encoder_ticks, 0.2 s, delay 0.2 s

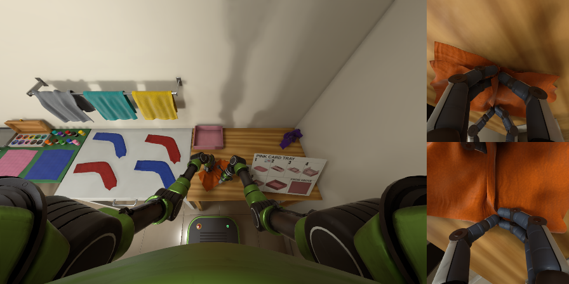R joints -11 7 61 37 -89 40, 429 -68 16, 12 15 -98, 76 -65 -1, 0, tips 0 -6 140, 12 8 143, -12 8 143. L joints -18 13 52 39 -37 132, 507 17 15, -10 -11 -99, 73 -68 0, 1, tips 0 9 142, 12 -9 143, -12 -10 144. Torso joints 807. Base. Head 0 57. Camera 102 0 1020, 54 0 -84, 0 -100 0
1921,2122,2742,2466,1040,2503,0,0,-6,140,12,8,143,-12,8,143,1842,2199,2641,2495,1629,3550,1,0,9,142,12,-9,143,-12,-10,144,807,0,0,2048,2047,2701

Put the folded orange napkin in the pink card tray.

1929,2131,2729,2463,1039,2495,0,0,4,136,12,-1,140,-12,-3,140,1839,2212,2619,2502,1637,3544,0,0,-5,136,12,1,140,-12,2,140,807,0,0,2048,2048,2701
